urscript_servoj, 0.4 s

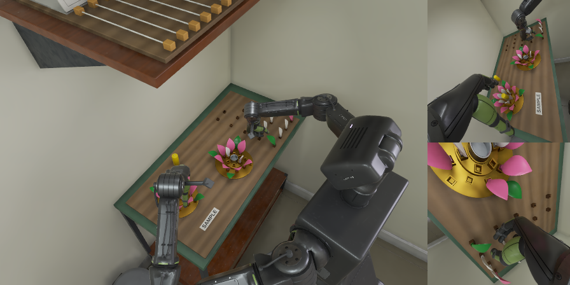R joints 72 38 -88 71 59 -86 3, 515 -346 77, -46 -61 -65, 71 20 -68, 20, tips 15 29 124, 24 64 125, 7 65 125, -10 40 66, -21 39 60. L joints 67 57 -46 113 84 -80 5, 461 202 310, 0 0 -100, -70 72 0, 96, tips 15 12 123, 21 -106 124, 4 -106 125, -13 -107 122, -28 -104 102. Torso joints 477. Base. Camera 15 488 1192, 45 -44 -78, -73 -68 -4
servoj([1.2552, 0.6700, -1.5442, 1.2433, 1.0365, -1.5013, 0.0595]) # right
rq_move(202) # right
set_thumb([0.015, 0.029, 0.124]) # right
set_index([0.024, 0.064, 0.125]) # right
set_middle([0.007, 0.065, 0.125]) # right
set_ring([-0.010, 0.040, 0.066]) # right
set_little([-0.021, 0.039, 0.060]) # right
servoj([1.1645, 0.9920, -0.7980, 1.9780, 1.4709, -1.4025, 0.0824]) # left
rq_move(0) # left
set_thumb([0.015, 0.012, 0.123]) # left
set_index([0.021, -0.106, 0.124]) # left
set_middle([0.004, -0.106, 0.125]) # left
set_ring([-0.013, -0.107, 0.122]) # left
set_little([-0.028, -0.104, 0.102]) # left
set_torso([0.477])
set_base([0.000, 0.000, 0.0000])

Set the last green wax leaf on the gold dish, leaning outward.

servoj([1.2434, 0.6405, -1.5629, 1.2138, 1.0120, -1.5065, 0.0553]) # right
set_index([0.024, 0.065, 0.125]) # right
servoj([1.1646, 0.9927, -0.7976, 1.9794, 1.4713, -1.4025, 0.0832]) # left
set_base([0.000, 0.000, 0.0001])
